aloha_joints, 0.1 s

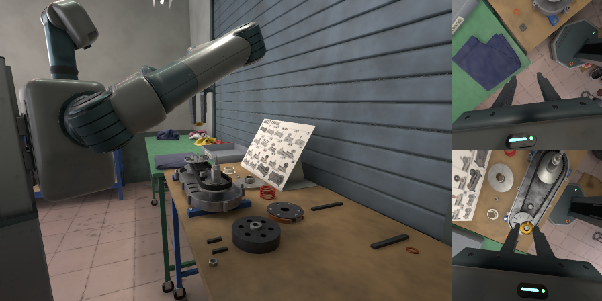R joints 119 14 -92 97 -62 91 -3, 524 26 1105, -1 -1 -100, -100 8 1, 37. L joints 98 63 -68 116 106 -114 4, 486 380 1065, 0 0 -100, -80 -60 0, 56. Torso joints 627. Base. Camera -74 -775 1188, 67 71 -21, 73 -69 -1
[1.704, 1.108, -1.182, 2.033, 1.856, -1.994, 0.065, 0.44, 2.071, 0.244, -1.613, 1.689, -1.079, 1.595, -0.045, 0.29, 0.627, 0.000, 0.000, 0.000]

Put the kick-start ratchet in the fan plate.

[1.704, 1.107, -1.182, 2.033, 1.856, -1.993, 0.066, 0.44, 2.010, 0.162, -1.650, 1.639, -1.145, 1.534, -0.033, 0.21, 0.627, 0.000, 0.000, 0.000]
